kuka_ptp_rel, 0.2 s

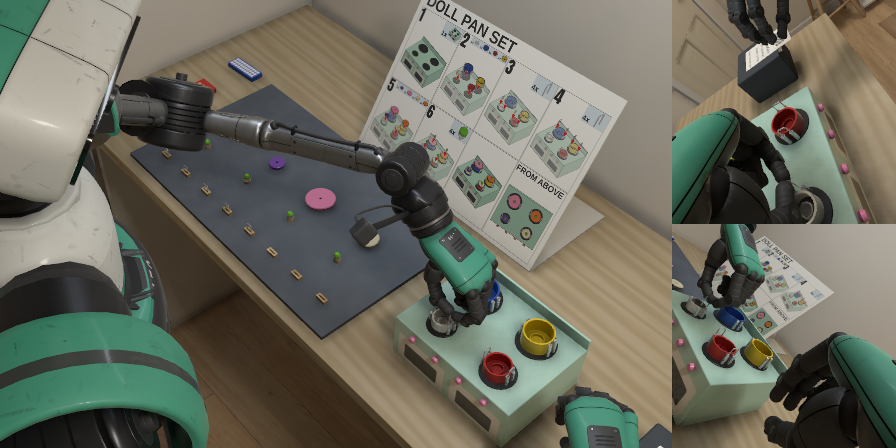R joints 23 22 -1 83 84 -74 -70, 538 -172 136, 21 46 -86, 36 79 50, 12, tips 15 33 124, 21 60 125, 4 61 125, -12 61 122, -28 63 109. L joints 46 36 -55 96 67 -55 -19, 497 42 110, 2 -7 -100, -47 88 -7, 0, tips 18 -38 106, 19 -51 108, 7 -44 71, -10 -40 63, -21 -40 57. Torso joints 292. Base. Camera 99 -584 1029, 24 66 -71, 94 -34 0

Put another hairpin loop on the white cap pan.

L: PTP_REL {A1 -0.23, A2 0.14, A3 0.27, A4 -0.11, A5 0.92, A6 0.51, A7 -1.23}
